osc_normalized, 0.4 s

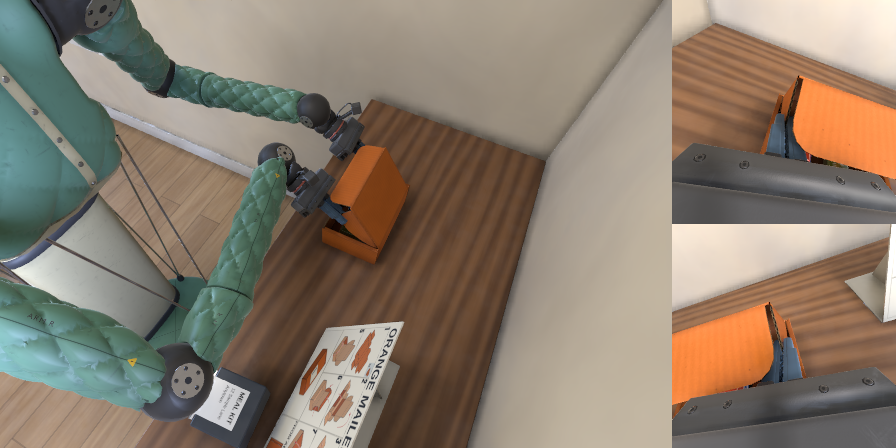R 543 343 996, 86 0 -52, -3 -100 -5, 2. L 533 548 996, 85 7 -51, 12 -99 5, 2. Base. Camera 748 -140 1801, -22 48 -85, 88 46 3

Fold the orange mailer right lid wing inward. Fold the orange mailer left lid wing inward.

[-0.076, 0.000, -0.179, 0.011, -0.406, 0.001, 1.00, -0.078, 0.000, -0.181, 0.019, -0.411, 0.003, 1.00, 0.000, 0.000, 0.000]
